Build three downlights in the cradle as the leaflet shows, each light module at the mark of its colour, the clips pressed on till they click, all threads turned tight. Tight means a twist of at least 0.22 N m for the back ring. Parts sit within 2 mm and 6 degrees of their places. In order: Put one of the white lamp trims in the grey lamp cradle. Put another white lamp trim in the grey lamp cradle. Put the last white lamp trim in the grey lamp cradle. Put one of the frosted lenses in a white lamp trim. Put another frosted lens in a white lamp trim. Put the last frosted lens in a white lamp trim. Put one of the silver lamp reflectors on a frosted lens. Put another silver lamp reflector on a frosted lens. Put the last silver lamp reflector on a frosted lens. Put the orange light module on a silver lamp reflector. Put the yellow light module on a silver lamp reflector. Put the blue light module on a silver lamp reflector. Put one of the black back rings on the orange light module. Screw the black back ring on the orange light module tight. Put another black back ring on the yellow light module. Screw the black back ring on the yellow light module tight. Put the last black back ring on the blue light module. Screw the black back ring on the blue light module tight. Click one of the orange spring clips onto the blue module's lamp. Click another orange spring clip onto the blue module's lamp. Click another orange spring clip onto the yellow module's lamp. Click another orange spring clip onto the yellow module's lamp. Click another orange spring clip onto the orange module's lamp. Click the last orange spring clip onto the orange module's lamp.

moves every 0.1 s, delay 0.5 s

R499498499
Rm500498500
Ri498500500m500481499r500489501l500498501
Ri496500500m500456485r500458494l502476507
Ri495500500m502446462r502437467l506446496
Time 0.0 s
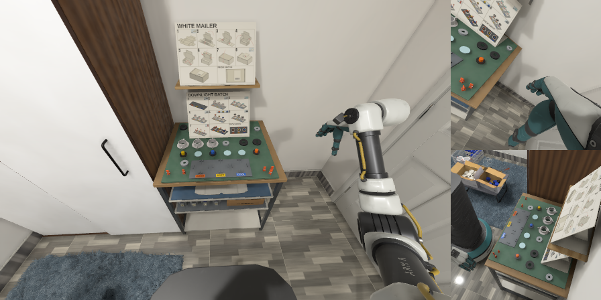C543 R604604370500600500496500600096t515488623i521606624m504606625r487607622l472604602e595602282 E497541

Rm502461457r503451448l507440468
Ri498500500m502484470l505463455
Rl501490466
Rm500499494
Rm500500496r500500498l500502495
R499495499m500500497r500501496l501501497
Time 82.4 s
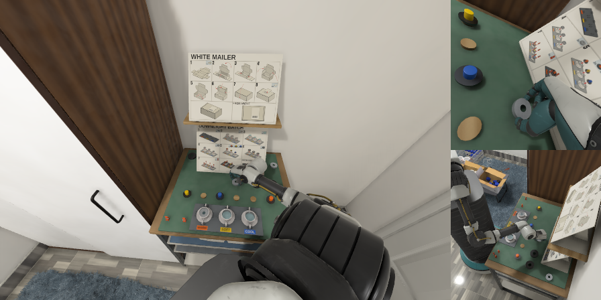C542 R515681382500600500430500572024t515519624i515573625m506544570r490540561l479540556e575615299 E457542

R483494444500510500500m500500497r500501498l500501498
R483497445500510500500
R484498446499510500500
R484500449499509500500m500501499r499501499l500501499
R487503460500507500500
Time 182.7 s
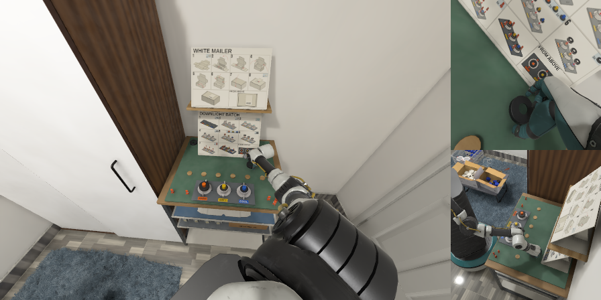C542 R541684418500600500476500597044t515506624i515587626m506544575r490540566l479539559e555614317 E457542

Rt500505500i500495500m500500499
Rt501511499i501488499m500500497r500500497l500500498
R499497498500499500500t501517498i501483498l501500497
R499491498500498500500m500500497r500500497
R498482496500496500500t502519498i502481497m500500497r500500497l501501497
R492470490500491500500t501518498m500500497r500500497
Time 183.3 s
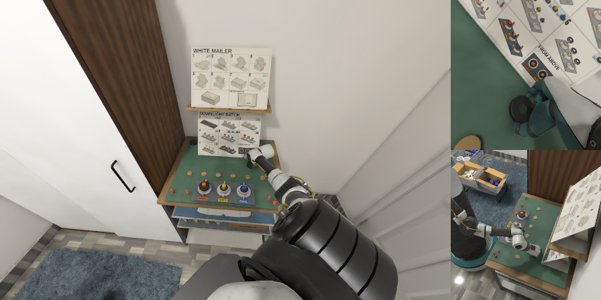C542 R542684418500600500476500597037t515511624i515582626m506544575r490540566l479539559e555614317 E457542

R483464480500485500500m500500497r500500497l500500498
R472467468500481500500t501519497m500500497r500500497l500500498
R464475459500479500500
R459484454500478501500m500500497r499501498l500501498
R458490454499478501500
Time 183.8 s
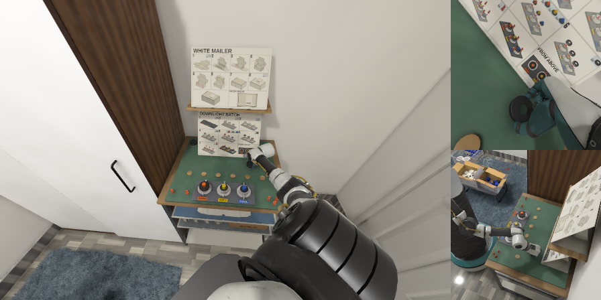C542 R541680417500600500472500596035t515512624i515580625m506544570r490540561l479540555e561612316 E457542

R458494455499478501500i501482497m500500497
R457496455499478500500m500501498r500501499l500501499
R458497454500478500500
R458497454500479501500
R460499456499480501500r500502499
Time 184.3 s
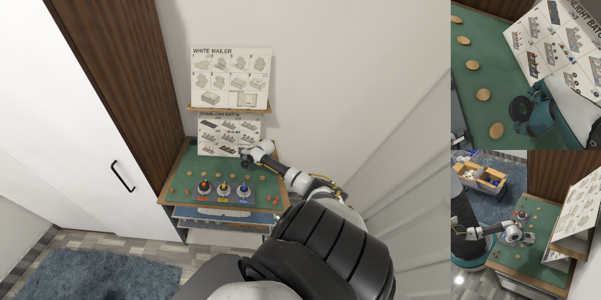C542 R524668399500600501439500580034t515512624i515580625m506544565r490541557l479541552e577606310 E457542

R463502461499482500500
R475504474500487500500
R487505487500493500500
hold
R499500499
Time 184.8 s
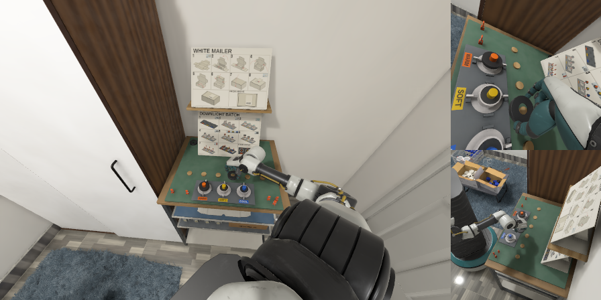C542 R506667379500600501417500556035t515512624i514580625m506545563r490542556l478542551e577611304 E457542

hold
hold
hold
hold
hold
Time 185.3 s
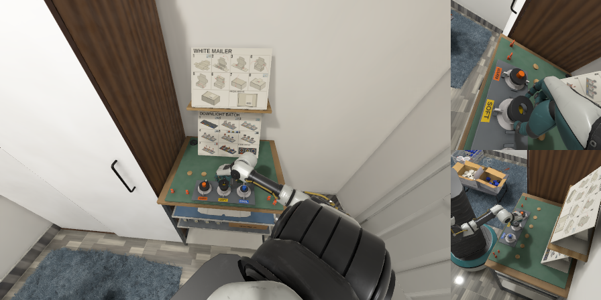C542 R497669370500600500409500542035t515512624i514580625m506545563r490543556l478542551e572617301 E457542

R499500500
hold
hold
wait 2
R499500500
R498501500
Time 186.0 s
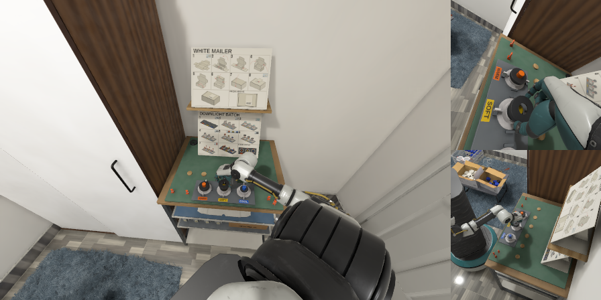C542 R497670370500600500409500542035t515512624i514580625m506545563r490543556l478542551e572617301 E457542

R498502499
R499503499
R499504499
R499505499
R499504499
R500504499
R499504500
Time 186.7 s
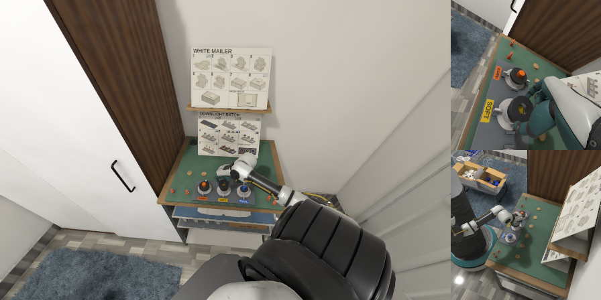C542 R497671370500600500409500542035t515512624i514580625m506545563r490543556l478542551e571618300 E457542

R499505500
R499504499
R499504499
R499503499
R499502500
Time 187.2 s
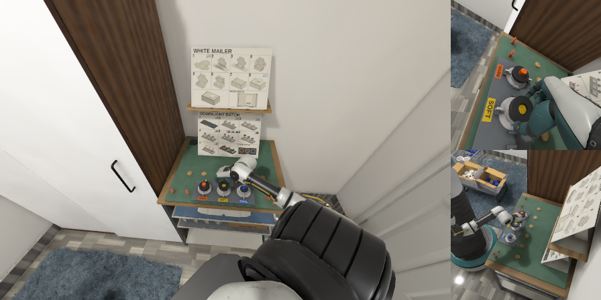C542 R497674370500600500409500542035t515512624i514580625m506545563r490543556l478542551e570620299 E457542

hold
R499500500
Rt500519498
hold
hold
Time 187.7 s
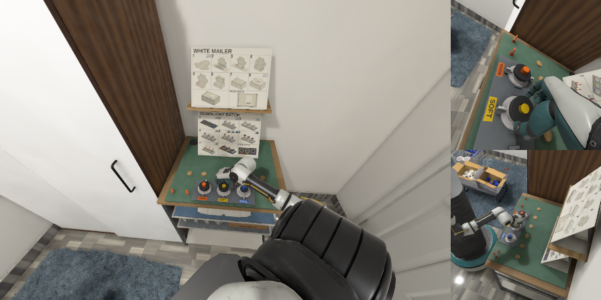C542 R497676370500600500409500542035t515512624i514580625m506545563r490543556l478542551e568621299 E457542

R499500499500509500500
R500500500500524500500
R499500499500537500500
R500500500500542500500
R499500500501544500500
R500501500501544500500
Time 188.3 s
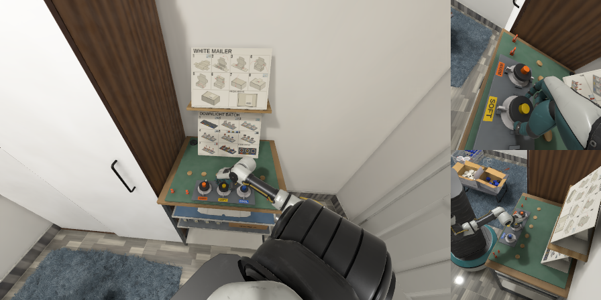C542 R497676370500600500411500545035t514512624i515579625m506545563r490543556l478542551e568622298 E457542

R500501500501544500500
R500501500500543500500t504519498
R500501500500544499500
R500501500500544499500
R500501500500543499500
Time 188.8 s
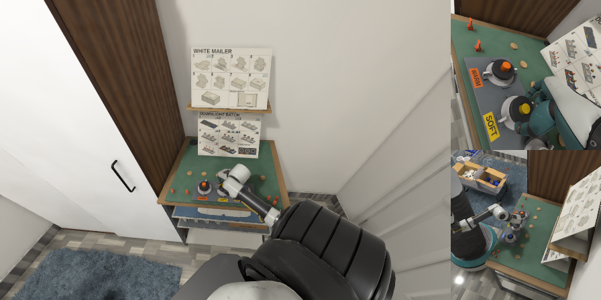C542 R497676370500600500459500591035t513512624i515580625m506545563r490543556l478542551e556632285 E457542

R500501499500543499500
R500501499500543499500
R500501499500543499500
R500501499500544499500
R500501499500544499500
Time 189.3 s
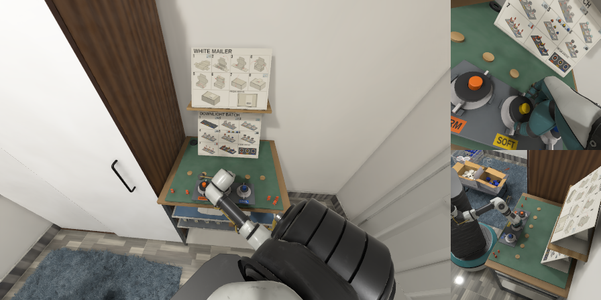C542 R498677371499600499531501595035t514512624i515579625m506545563r490543556l478542551e535638281 E457542

R500501499500544499500
R500500499500541499500
R500500499500527499500
hold
hold
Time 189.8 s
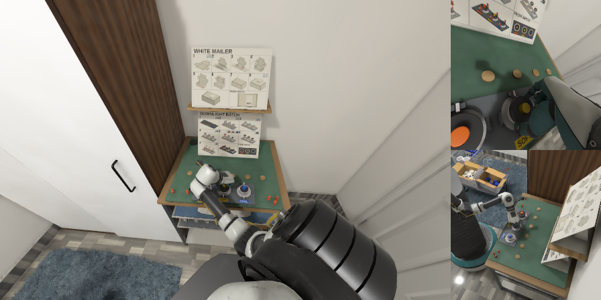C542 R498677371499600500586501550035t514512624i515580625m506545563r490543556l478542551e518636289 E457542

hold
R500498499500500500500
hold
hold
hold
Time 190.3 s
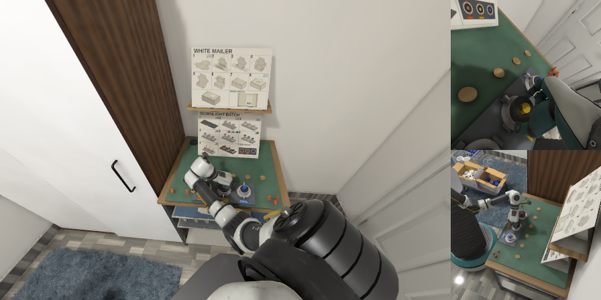C542 R498677371500600501599500514035t513512624i515580625m506545563r490543556l478542551e512632296 E457542

R500498499t504519498i502483498
hold
hold
hold
hold
R500500499t501510499i500491499
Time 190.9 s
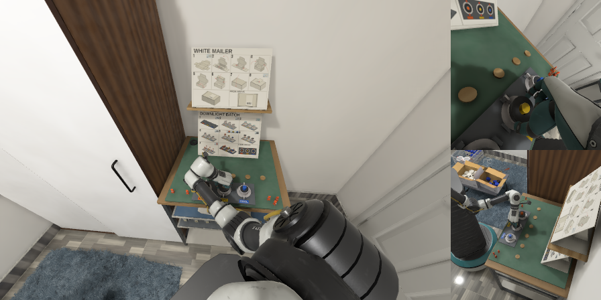C542 R498676370499600500599501514035t514512624i515580625m506545563r490543556l478542551e512632296 E457542

R500501500500496499500t499500500i500500501
R500501500500477499500t500498500i500502500
R500500499500457500500t501496500i501504500
R500500498500444500500t500496500i500504500
R500498499500441500500i500503500m500500501
R500498499500440500500t500499500m500499505r500499502l500500503
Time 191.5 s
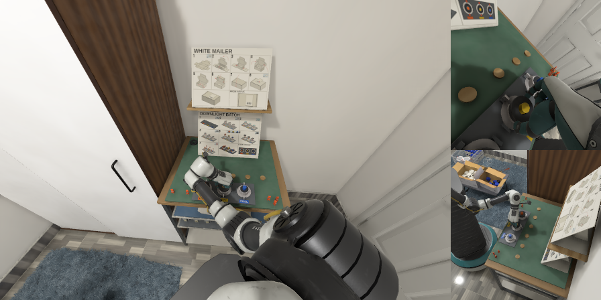C542 R498677370499600500599500515036t515512624i515580625m506545563r490543556l478542551e512632296 E457542

R499498500501441500500m500500506r500498506l500499504
R499498500501441501500t500501500m500500506r500499504l501497504
R498498499501442501500m500500506r500498506l501498504
R498498499500442501500r500499505l500500503
R498498499500443501500m500500503l500500503
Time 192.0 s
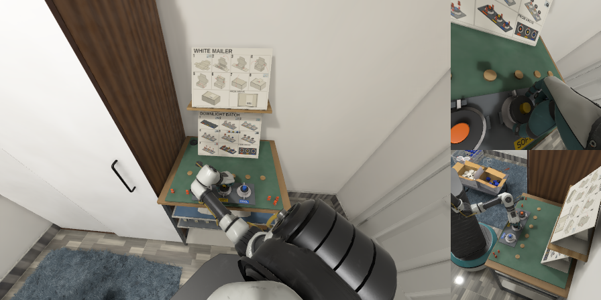C542 R498677371500600499560501580043t515507625i515586626m506545564r490543556l478542551e529638283 E457542

R498497499500445501500r500500502
R498498499500449501500
R498498499499451501500
R499498499499452501500
R499497499499453501500
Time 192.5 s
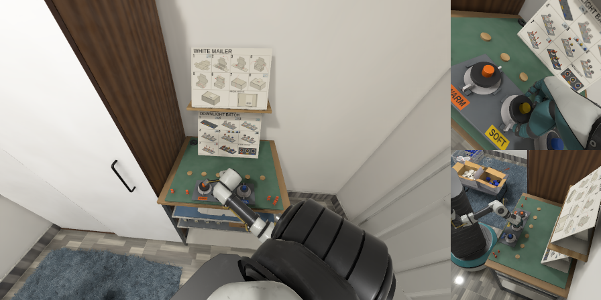C542 R498677371501600500456501590042t515507625i515586626m506544573r490540565l478540558e557632286 E457542

R499498499500452501500
R498498500500451501500
R498498499499448500500
R499497499499445500500
R499497498499442500500
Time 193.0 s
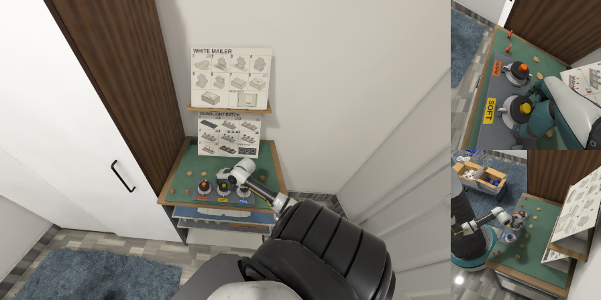C542 R497677370501600500406501535042t515507625i515586626m506544574r490540566l478539559e567620301 E457542

R499498498499441500500
R498497497499455500500
R499496497499476499500
R501497498
hold
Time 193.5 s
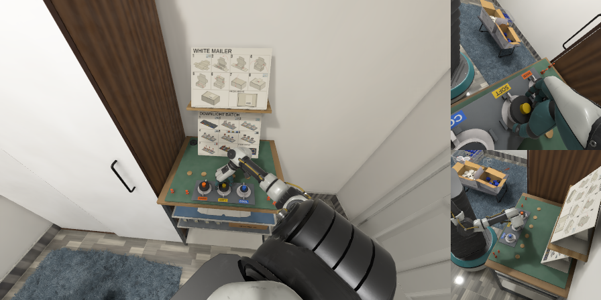C542 R497677370500600501413500450042t515507625i515586626m506544574r490540566l478539559e547619315 E457542

hold
hold
hold
R500498499500501500500t500504500i500496500
R500498499500503500500
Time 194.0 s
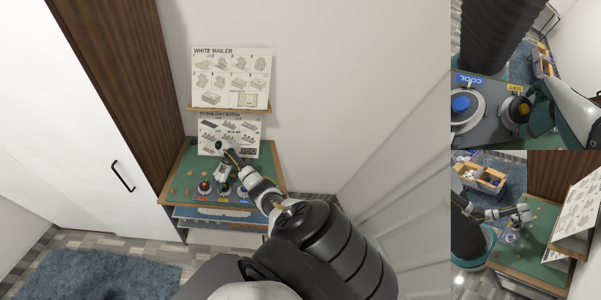C542 R497677370500600500449500414042t515507625i515586626m506544574r490540566l478539559e533618319 E457542

R500499499500506500500t500499500i500496500
R500499499501511500500i500496500
R501499499501528500500i500496500
R500498499501545500500t500504500i500497500
R501498499500555500500t501510499i501493499m500500498r500500498l501500499
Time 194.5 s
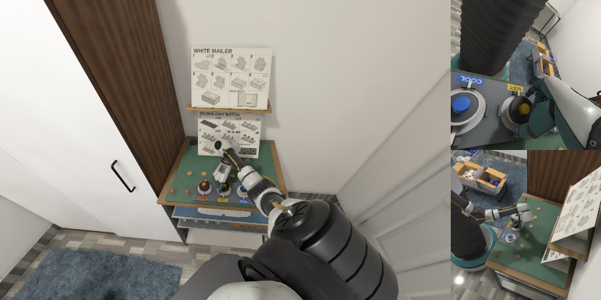C542 R497677370500600499447500415039t515509625i515583626m506544574r490540566l478539559e533618319 E457542

R500498499500557501500t501515499i501487498m500500497r500500497l501500497
R500498499500555501500i501487498m500500497
R499498499501552501500t501515499i501484498m500500497r500500497l501500497
R499499500501549500500m500500497r500500497
R499499500501547500500m500500497r500500497l500500498
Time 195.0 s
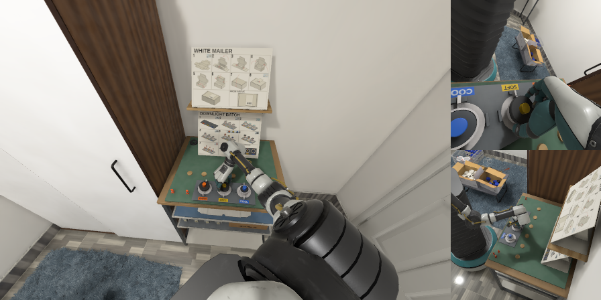C542 R497677370501600500416501446038t515509625i515580626m506544574r490540566l478539559e551620313 E457542

R499499500501547500500t502515499m500500497r500500497l500500498
R500499499501548500500
R500499499501550500500m500500497r500501497l500501498
R500499500501553500500
R500499500500555499500i501485498m500500497
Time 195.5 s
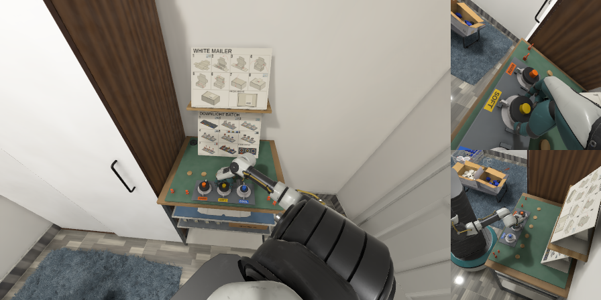C542 R497677370501600499405501531035t514511624i515579625m506544569r490540561l479539555e567621299 E457542

R500499500500558499500i501484498m500501498r499501499l500501499
R500500500500558499500
R500500500500558499500
R500499499500559498500t502515498r500502499l500501499
R500499499500558498500
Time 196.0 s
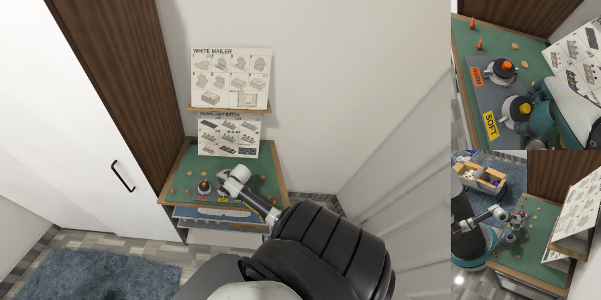C542 R497677371499600500460500592035t514511625i515579625m506544564r491541557l479540552e554634284 E457542

R499499499500558499500
R499499499500557499500
R499499498500556499500
R500498498499540499500
R500498499499519499500
